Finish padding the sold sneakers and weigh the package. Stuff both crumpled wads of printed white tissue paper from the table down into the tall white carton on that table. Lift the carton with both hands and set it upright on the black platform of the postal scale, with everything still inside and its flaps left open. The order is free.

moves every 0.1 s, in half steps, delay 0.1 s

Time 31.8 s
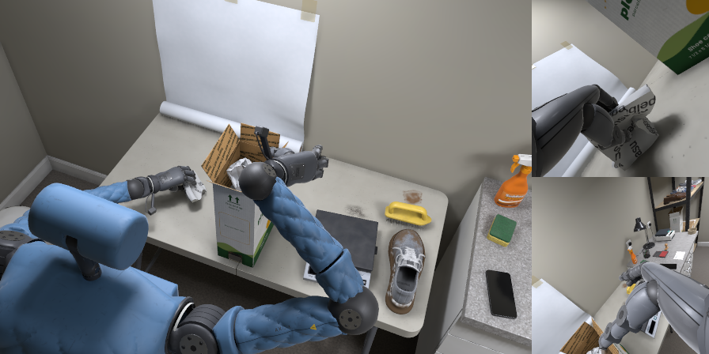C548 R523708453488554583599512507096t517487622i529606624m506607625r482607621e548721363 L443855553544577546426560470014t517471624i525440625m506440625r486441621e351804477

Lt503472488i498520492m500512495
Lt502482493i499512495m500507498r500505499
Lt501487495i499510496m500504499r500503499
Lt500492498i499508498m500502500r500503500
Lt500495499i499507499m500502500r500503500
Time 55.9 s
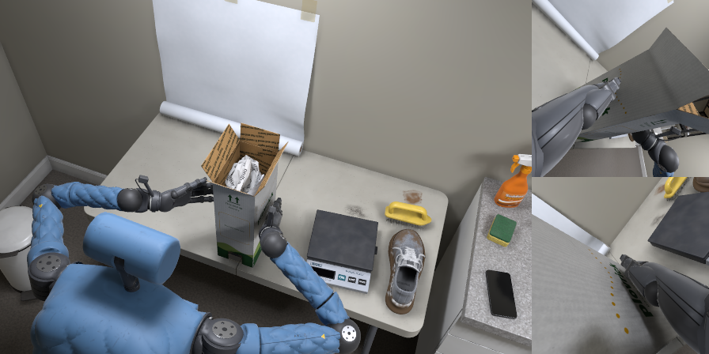C548 R501819498431526568569551551027t558603574i533640600m506653602r478644597e561822396 L465802488588496452454467418028t558397574i533357597m506347601r478356597e340819503

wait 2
R494498500 L505498496
R488496503 L514496492
R482494503501500502500 L521496489
R476494505 L523498488
R476496505498500501500 L519498488
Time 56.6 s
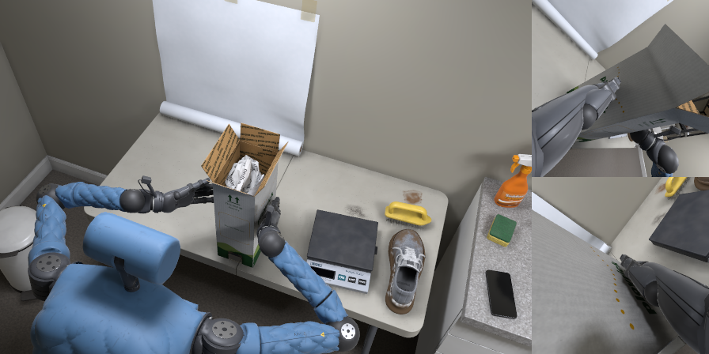C548 R499818499431525568569551551027t558603574i533640600m506653602r478644597e560823399 L469801486588496452454467418028t558397574i533357597m506347601r478356597e345820505

R481496506 L516496491
R484496504i500502497 L514496492m500501501
R484498504t499501500i500501498 L516498491
R480498504i500501498 L517498489m500502503e525520503
R477498503t500500501r500499501 L519498488i500502502m500502503e529526501
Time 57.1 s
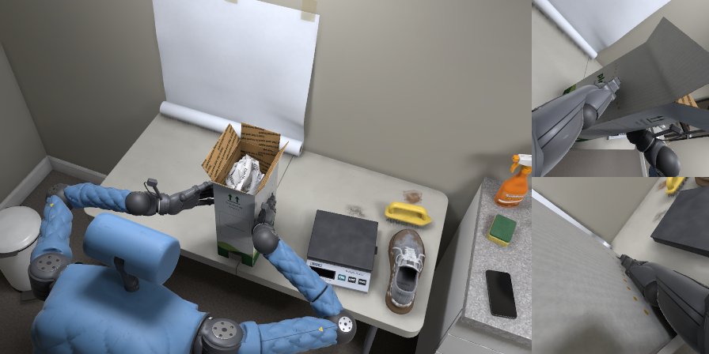C548 R496818500432526569570552550028t558603574i533643597m506653601r478644596e559823403 L472801485589497455456466416030t558397574i533357596m506344596r478355596e350822506

R476498504i500497502 L519498488497508497500e522518500
R475498502t501499500i500500499r500499502 L518498486i500502502m500505507e517508500
Rt499500500i500497502 L515500485i500502502m500506508r500503504
R475498502i500499498m500498502 Li500503503m500507509
Ri500496502 L513500484m500508510r501504505
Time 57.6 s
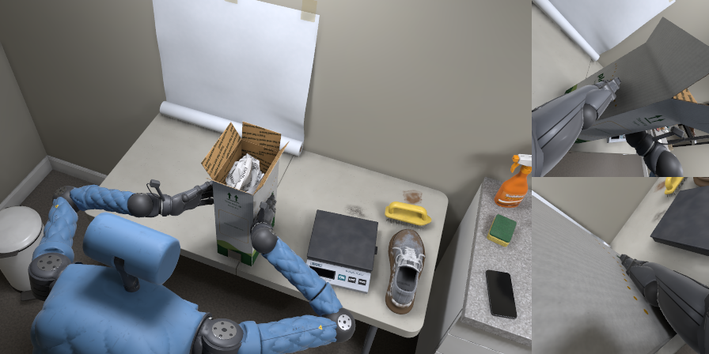C548 R496818501433526569570552549029t557604574i533644596m506654600r478645596e559824404 L474801485591498458460466415032t558397574i534355594m506341594r478353594e353824506

R477498501i500498500r500499501 Li500504504m500508511r501505506
Rt500500501i500499498 Lm500512514
R477492501i500499499m500497503 L513496484m500510513
R477486501t500500501i500499500r500498502 L512490482m500512514
R477476501i500500501m500497504r500497503 L514478481i500503504m500512514r501505505
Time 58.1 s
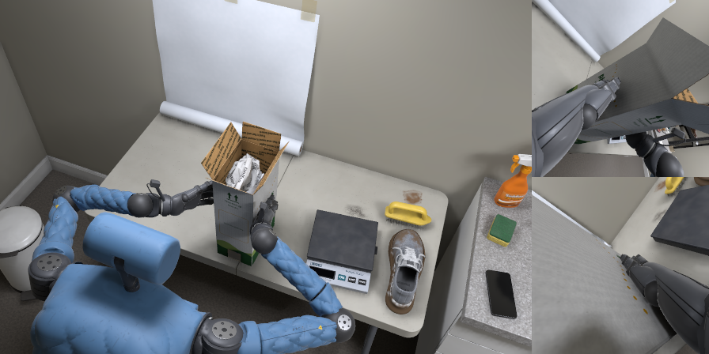C548 R496817501433526569570552549028t556604574i533642593m506654600r478646595e559823405 L474801486591499459461465415031t558397574i533357595m506342596r478354595e354823506

R478464500t502499501i500500502 L513464479m500513514r501505506
R478452498t500500501m500496505r500497504 L512450478i500503504m500513515r501506506
R480444499t502499500i500499502 L515444479m500514515r501506507
R487440501i500499502r500497504 L522442480m500515516r501506507e520466507
R496440500t504498500i500499503m500496504r500498502 L532442478r501506507e531466507
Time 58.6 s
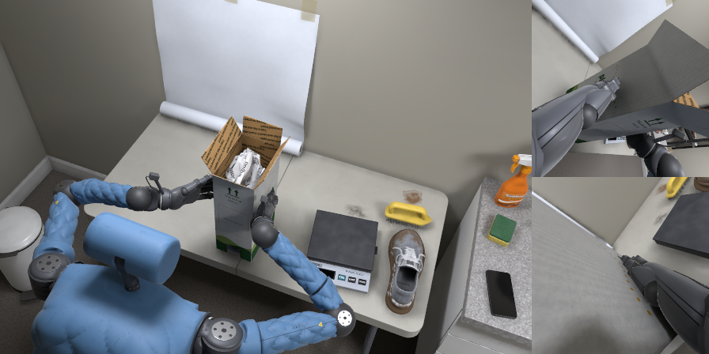C548 R497807501432526569570553549027t555604574i533643595m506654601r478645597e559818407 L474790486591499459462464415030t558397574i533358597m506344597r478355596e356814508

R508446499t505498500r500497503 L544448476m500516516r501506506e545476505
R519454499t506498500i499497504 L557456475501516491500m500517517e555484503
R533464497t505498500i500498502m500496504 L571466473m500518517
R544472497t505498500i500498502 L581474471m500519517
R552482496501492497500t505498501m500496504 L588484473499518492500m500519518r501506506
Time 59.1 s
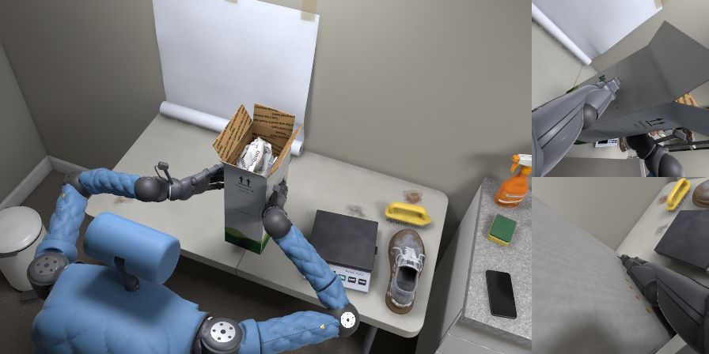C548 R507798500432525569570553549027t556604574i533643596m506653601r478644597e561814401 L485781485592499460463465414028t558397574i533359598m506345599r478357598e371806508

R555488497i500498503m500496505 L593488473m500519517
R558490498503492497500t505498501 L596492471499516492500r501504505e583504486
R557492496t505498500 L596494470i500499500m500519517e581502482
R557494496m500496504 L596494470i500499499m500519517e580506478
R556494499501492497500t504498500i500499502r500498502 L596494471501516491500m500518517r500504504e578508475
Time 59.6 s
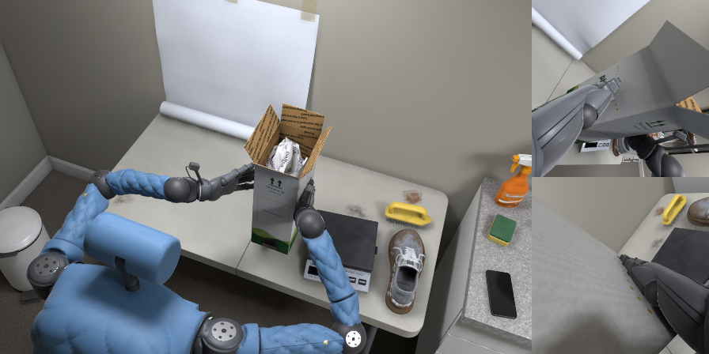C548 R529797498431525568569553550028t558603574i533643596m506653602r478644597e563814388 L507780483592499462464464414028t558397574i533358598m506346600r478357599e391804504

R556492499 L596492471i500499499r500503503e579506470
R557494496 L596494470i500499499e571492467
R555492497i500497503m500497504 L594494470500516489500m500520518r500503503e564474465
R555490497501492497500 L594492470500516489500i500500499m500520519e561460460
R552496500 L590496472r500503503e564460455
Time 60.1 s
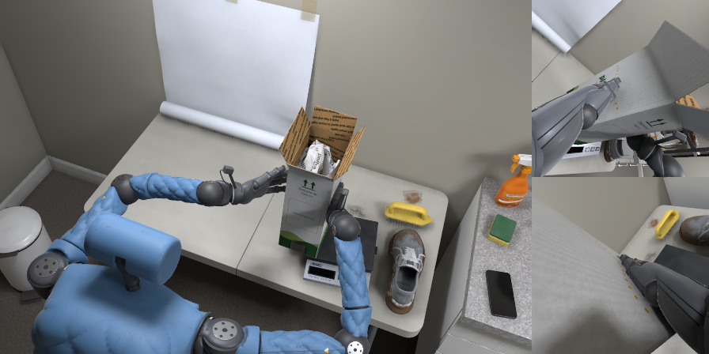C548 R551797496430525567568553551028t558603574i533643596m506653601r478644597e563814384 L530780482593499463465465413029t558397574i533357597m506346599r478357598e408796496

R548496502i500498502 L586496472m500521519r500502502e559464450
R537498500m500497503 L577498471501516491500m500521519e557476449
R528498499502492495500 L566500471m500522520e554494452
R514502503 L552502474i500500501r500502502e545510462
R502500506 L540502475e534516471
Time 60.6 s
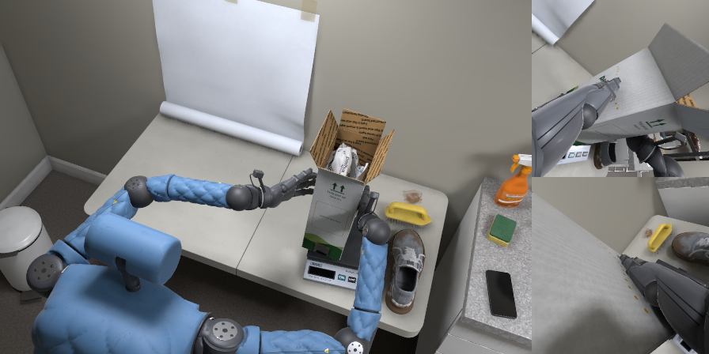C548 R569798495429525566567552552028t558603574i533643596m506653601r478644597e563814386 L548781480593500464466465413029t558397574i533357596m506346600r478357598e420788484

R490498506501494497500i500497503r500499501 L528502473e526516479
R483496505t504498501 L519500473
Li500500499m500522519
hold
R473492507 Li500500499
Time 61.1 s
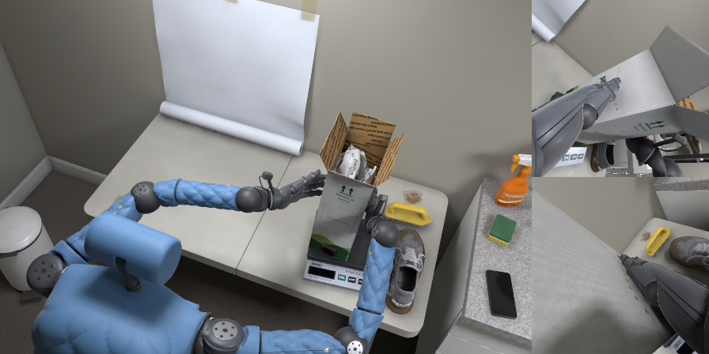C548 R573800495429524566567553552028t558603574i533643596m506653602r478643598e563814386 L551782481594500465467465413028t558397574i533357597m506346601r478357598e423788482

Ri499497503 Lm500522519
Rt504498500 L510498472
R473494502500490496500i499497504 L511498468501518491500m500523519r500501502
R472494501500488496500 L510498461501516491500
R471494499500488496500r500500501 L511500459501514491500r500500501
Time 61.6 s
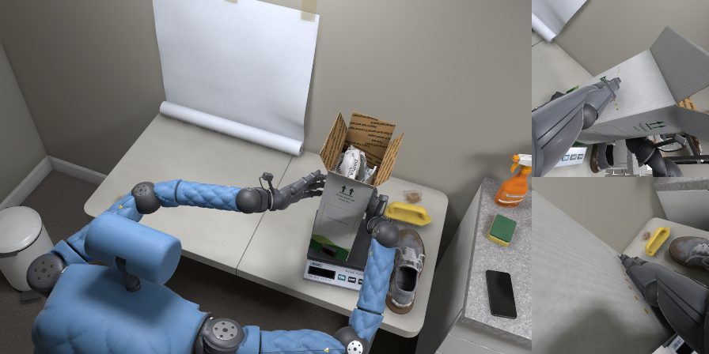C548 R573800494428525565566553553028t558603574i533643596m506652602r478643598e563814386 L552782480594499466468465412028t558397574i533357596m506347601r478357598e423789482

R471494497500488496500 L512500461
R471494497501488497500t503499501r500500501 L513500462499516492500
R471496499501488497500r500500499 L513498462501514491500
R471496499500488496500t504498500m500498502 L513500462r500501500
R471500499r500502498 L512502467501518491500
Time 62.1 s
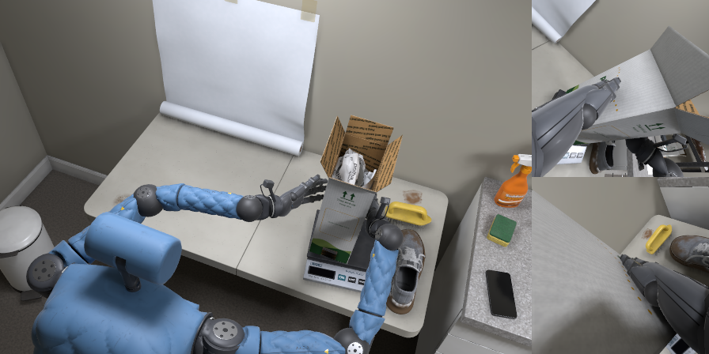C548 R572801492425525562564553556027t557603574i533643597m506652602r478643599e563815385 L552784476596499471473465410028t558397574i533357596m506347601r478357598e425790480

R471502503r500501498 L512504471
R472502505 L511506474r500499499
R470502506t503499501r500501498 L512506476r500499498
R470504506m500499502 L512506476r500499498
R472504505 L511508474m500522519r500499498
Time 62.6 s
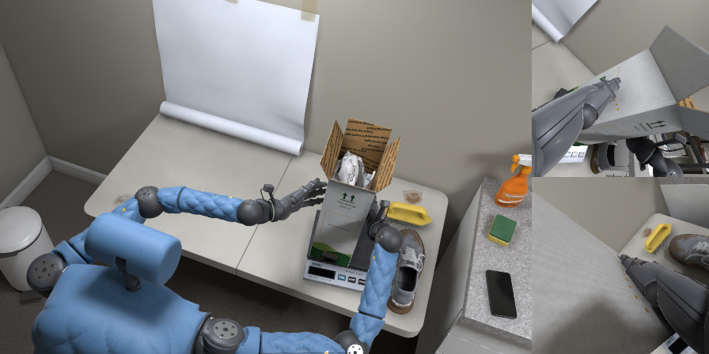C548 R572804491425525562564553556027t557604574i533643597m506653602r478643598e563815383 L552786476596499472473465410028t558397574i533357596m506347601r478357598e425792480

R472504505t504498501r500502497 L512506476
R473506507m500499500 L512508476r500499497e506514498
R497496499500500500500r500502496 L497496499500500500500r500499497e501500497
Rt503498500i499497503r500502496 Lr500499496e503504497
Lm500519514r500497495
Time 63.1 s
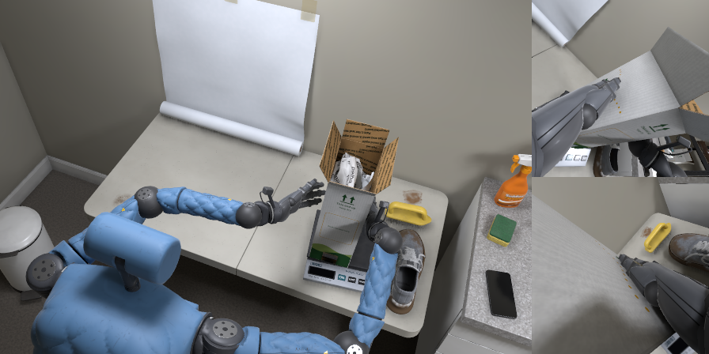C548 R573804491425525562564553556027t560602574i533640599m506652602r478643599e563815383 L551788477597502476478465409023t558397574i533357596m506357611r478356598e425792480

Rt501500500i500501498m500501499
Rt502499500i500502498r500502498 L500492489m500513509r500499500
R487494501i500501499 Lm500511508r500501502
Rt501500500i500501499r500503496 Lm500509507
Lm500508506
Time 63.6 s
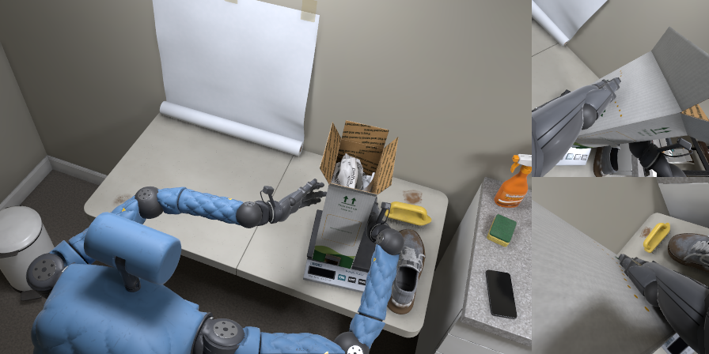C548 R573804491425524562564553556029t561602574i533642597m506653601r478645597e563815383 L551788477597501475477464409023t558397574i533357596m506356611r478356597e425792481

R491494499 L500492489m500507505
R496496500t498501500 L497492493m500505504
R501496497 L490492496m500505504
R509496496 L480494499m500504503
R520496490t499500500 L470494499m500502502
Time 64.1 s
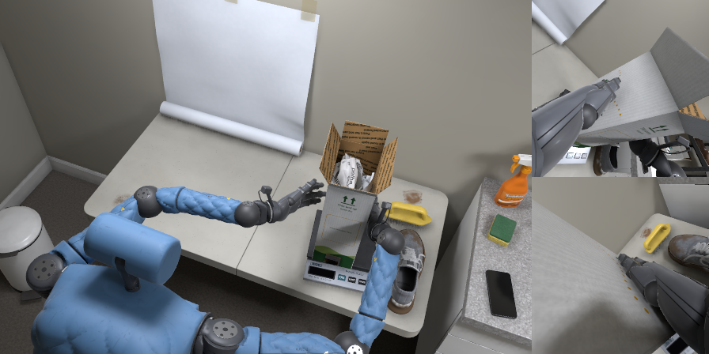C548 R575804491425525561564553556028t560603574i533642597m506653601r478645597e563815383 L548787477596500473474465410023t558397574i533357596m506358612r478356597e423793483

R526494483 L461494499m500499499
R529490471t498501500 L449492493m500493494
R529488460 L440492486m500492492e464516534
R529488449 L434488475m500492492e465520531
R530486440 L430488470m500494494e468522528
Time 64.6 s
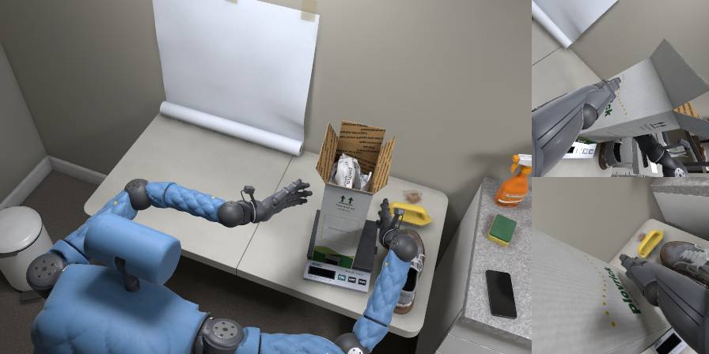C548 R583803482425525561564553556028t558603574i533642597m506653601r478645597e563814379 L536786474596499472473465410026t558397574i533357596m506350605r478356597e414796491

R529484434t501500500 L428486467e469524525
R527484435 L427488465e472524522
R523486441 L433488469m500499499e475520519
R520486449 L442488474m500499498e480518515
R515490462 L455490480e487514510
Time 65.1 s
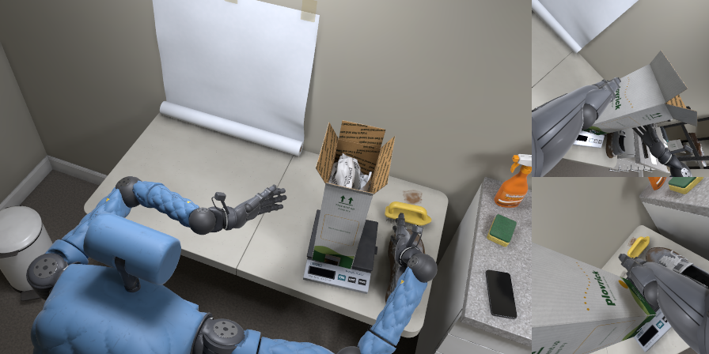C548 R590800466425525562564552556028t560602574i533642597m506653601r478645597e563810370 L518783466596499472473466410028t558397574i533357596m506346601r478356597e407801497

R509492475t498501500 L470494484
R503496486 L484496492m500498498
Lm500499498
Rt500499500 Lm500498498
Rt501500500
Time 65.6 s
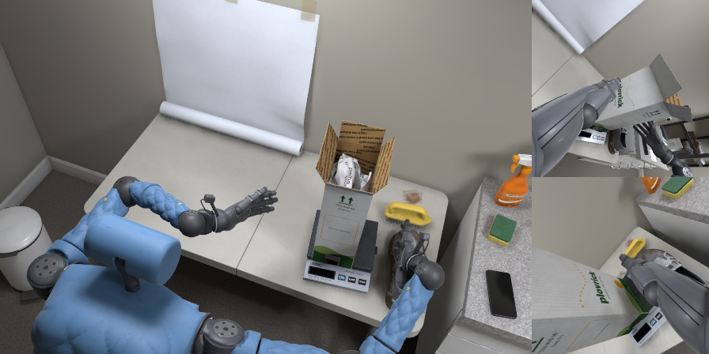C548 R592799463425525562564552556028t559603574i533642597m506653601r478645597e562810368 L514783464596499472473465410028t558397574i533357596m506346601r478356597e405801498

Rt499500500 Lm500501500
Lm500501500
hold
R493494499 L495496498m500499500
hold
